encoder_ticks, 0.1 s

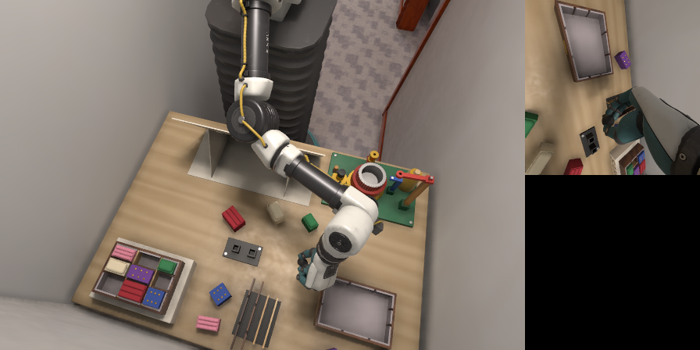R joints 15 53 67 29 -93 25, 307 -664 168, -56 14 -82, 49 -74 -46, 15, tips 15 30 124, 24 61 125, 6 60 125, -10 43 56, -22 42 51. Torso joints 448. Base. Camera 268 -831 953, -17 41 -90, 93 37 -1
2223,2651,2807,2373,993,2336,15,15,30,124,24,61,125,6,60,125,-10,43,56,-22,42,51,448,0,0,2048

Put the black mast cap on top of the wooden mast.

2304,2611,2821,2363,937,2243,0,15,39,122,23,56,124,6,55,124,-10,43,56,-21,41,52,448,0,0,2048
